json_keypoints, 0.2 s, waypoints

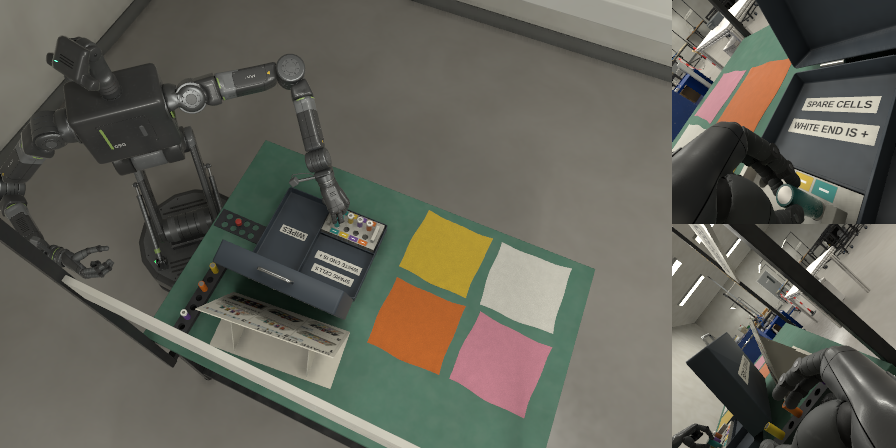R 388 -168 990, -10 99 0, 99 10 0, 36, tips 15 21 124, 24 72 125, 6 72 125, -10 40 66, -21 39 60. L 430 574 898, 10 8 -99, -98 -14 -11, 13, tips 15 -31 124, 24 -59 126, 6 -59 125, -10 -43 56, -22 -42 51. Base. Camera 1252 339 2564, -43 12 -90, 30 95 -1
{"right": {"points": [400.0, -287.0, 990.6, 359.9, -170.5, 990.2, 415.8, -164.8, 990.3], "thumb": [15.1, 21.1, 124.4], "index": [23.8, 72.5, 125.4], "middle": [6.4, 72.3, 124.9], "ring": [-9.8, 40.5, 65.6], "little": [-21.1, 38.8, 59.7]}, "left": {"points": [417.5, 564.4, 1017.2, 413.5, 571.6, 896.4, 445.8, 576.3, 900.0], "thumb": [15.0, -31.2, 124.2], "index": [23.7, -58.6, 126.0], "middle": [5.8, -59.4, 125.1], "ring": [-10.0, -43.2, 55.7], "little": [-21.8, -41.5, 50.7]}, "base": [0.0, 0.0, 0.000]}

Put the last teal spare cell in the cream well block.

{"right": {"points": [400.0, -287.1, 990.5, 360.0, -170.5, 990.2, 415.7, -164.9, 990.3], "thumb": [15.2, 21.2, 124.4], "index": [23.8, 72.6, 125.3], "middle": [6.4, 72.2, 124.8], "ring": [-9.9, 40.5, 65.7], "little": [-20.8, 38.7, 59.7]}, "left": {"points": [422.7, 572.7, 1016.8, 421.2, 576.3, 896.4, 441.4, 579.3, 898.0], "thumb": [17.6, -46.2, 119.4], "index": [22.1, -48.4, 122.2], "middle": [5.8, -55.2, 123.5], "ring": [-10.1, -42.9, 55.7], "little": [-21.2, -41.1, 51.0]}, "base": [0.0, 0.1, 0.000]}
